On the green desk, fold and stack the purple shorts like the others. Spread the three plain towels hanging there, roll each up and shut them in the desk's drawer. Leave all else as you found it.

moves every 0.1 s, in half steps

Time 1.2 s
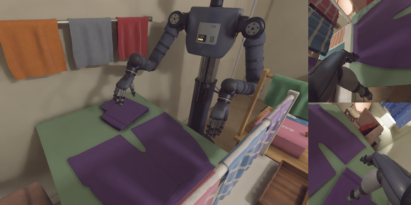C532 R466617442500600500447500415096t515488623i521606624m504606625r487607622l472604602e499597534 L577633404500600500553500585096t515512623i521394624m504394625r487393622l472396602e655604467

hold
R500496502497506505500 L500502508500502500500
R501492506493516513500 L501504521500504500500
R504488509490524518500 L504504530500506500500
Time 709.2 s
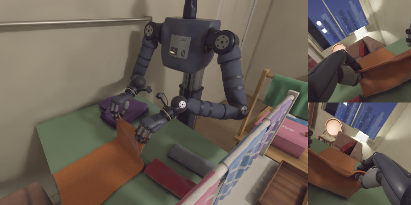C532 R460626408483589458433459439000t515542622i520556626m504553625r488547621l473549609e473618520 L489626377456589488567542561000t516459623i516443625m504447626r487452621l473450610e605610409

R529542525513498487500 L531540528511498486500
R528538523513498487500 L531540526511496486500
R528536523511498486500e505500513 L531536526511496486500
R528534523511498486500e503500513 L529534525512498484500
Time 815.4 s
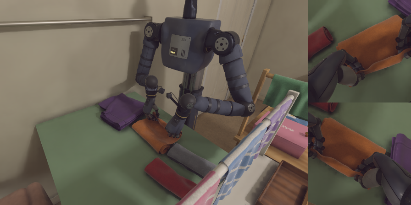C532 R509649442551585511433547443000t517540624i522556625m504555625r488550622l473552609e480620526 L530649414520586548568453556002t516461624i521444626m504445625r487450622l472448609e616610416

R502516502502500498500 L503516503
hold
hold
hold
hold
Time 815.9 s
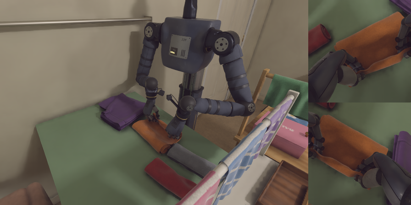C532 R509651442551585512433548444000t517540624i522556625m504555625r488550622l473552609e481620526 L531651415520585549568452556002t516461624i521444626m504445625r487450622l472448609e617610417

R502498502 L502498502
R505498503t501519492i498489496m500496498r500503500l499502500 L503496505t500491497i500505498m500502499r500498500l500498500
R505498505t499504498i499498499m500502500r500508500l500505500 L505496503t500500499i500499499m500497499r500492500l499494500
R505496505t499495501i499503500m500504501l500507500 L505498503500500498500t499504500i500497500m500496500l500492500
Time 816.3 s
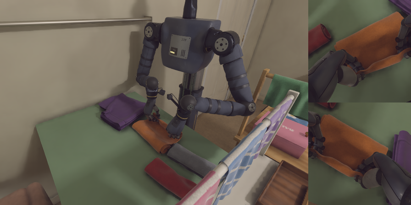C532 R510650443551585512433548444003t516539624i521557626m504557625r488555622l472555609e481620527 L532650415520585549568452556004t516462624i521443625m504443625r487446621l472444609e618610417

R505496503t499489501i500508500m501509501r500510500l500510500 L505498505t499510501i500492500m500491500r500489500l500490500
R505498503t499492500i500504499m500505500r500505500l500506500 L503496505t499507501i500494500m500495500r500493500
R503498503t499489500i500508500m500508500r500509500l500508500 L505496503t500509500i500492500m500493500r500491500l500491500
R503498505t500497500i500503500m500502500r500504500e493498503 L505498503t500503500i500497500m500498500r500496500l500495500
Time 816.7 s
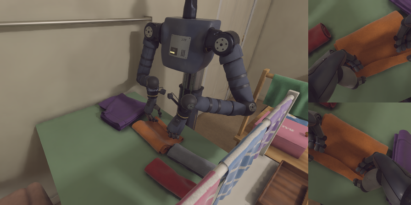C532 R511650444551585512433548444022t515528624i521565625m504565625r488564622l472565609e482620527 L533650416521585549567452556022t515472624i521435625m504435625r487435621l472434609e618610417

R505498505t500494500i500507500m500506500r500508500l500509500 L505498505t500506500i500494500m500494500r500493500l500492500
R505498503t500497500i500503500m500503500r500504500l500505500 L505498505t500503500i500497500m500497500r500496500l500496500
R505498503t500494500i500506500m500506500r500507500l500507500 L505498503t500506500i500494500m500494500r500494500l500494500
R505496503t500497500i500503500m500503500r500503500l500503500 L505498503t500503500i500498500m500497500r500497500l500497500
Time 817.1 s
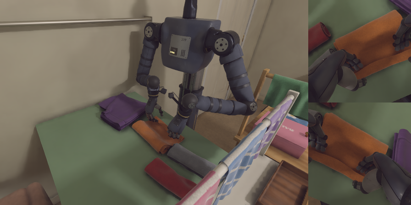C532 R512649445551585512433548444033t515523624i521571625m504571625r488571622l472573610e481620527 L534649417521585549567451556033t515477624i521429625m504430625r487429621l472427609e619609417

R505496503t500494500i500506500m500506500r500506500l500506500 L503498503t500506500i500495500m500494500r500494500l501494500
R503496503t500497500i500503500m500503500r500503500l500503500 L502496502t500503500i500497500m500497500r500497500l501497500
R500488502498500502500t500495500i500504500m500505500r500504500l500504500 L500486500497500503500t501505500i500495500m500495500r500496500l500496500
R496476499495500505500i500503500r500503500l500503500 L498476500495500505500
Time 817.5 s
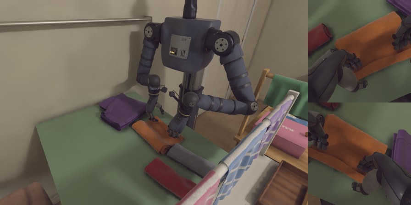C532 R512647445551586511432547443042t515518624i521576625m504576625r488576622l472578610e481620528 L534647417519586547568453557043t515482624i521424625m504424625r487424622l473422609e620609417

R495466497495500505500t500497500i500503500m500503500r500503500l500503500 L495468497495500505500t500503500i500497500m500497500r500497500l500497500
R493462494497500505500t500497500i500503500m500503500r500503500l500503500 L493462494497500505500t500503500i500497500m500497500r500497500l500497500
R490468491497500505500 L491466494497500505500r500497500l500497500
R486476491494500507500t500496500i500503500m500503500r500503500l500503500 L488476491494500507500t500503500i500497500m500497500r500497500l500497500
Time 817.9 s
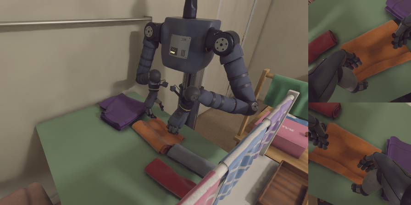C532 R510640443547588507430542442049t514515624i521579625m504579626r488579622l472581610e480620525 L532640416516588544570458558049t515485624i521421625m504421625r487421622l472418609e620608416

R482486488492500508500 L482486488494500509500t500503500r500497500l500497500
R477496484491500510500t501497500i500503500m500503500r500503500l500503500 L477496484491500510500t500504500i500497500m500497500r500497500l500497500
R468500476491500512500t501497500i500503500m500503500r500503500l500503500 L470500479489500512500i500497500m500497500r500497500l500497500
R460500468489500512500t500497500i500503500m500503500r500504500l500503500 L461500473489500512500t500503500i500496500m500497500r500497500l500497500
